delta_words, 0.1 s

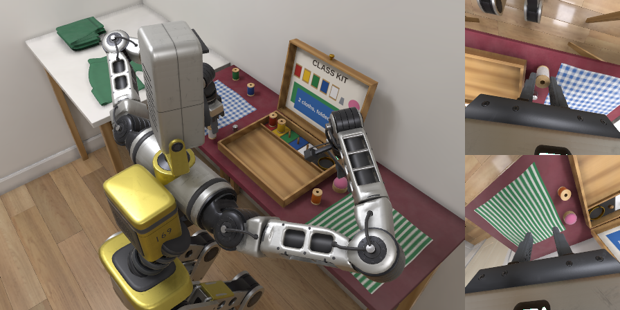R 269 772 678, 19 98 7, -34 0 94, 40. L -93 869 1009, 7 100 5, -61 0 79, 26. Base. Camera 934, -2 70 71, 100 3 0

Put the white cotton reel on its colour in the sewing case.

R right 0 L right 32 up 24 near 6 tipaway 0 close 3 B500500500
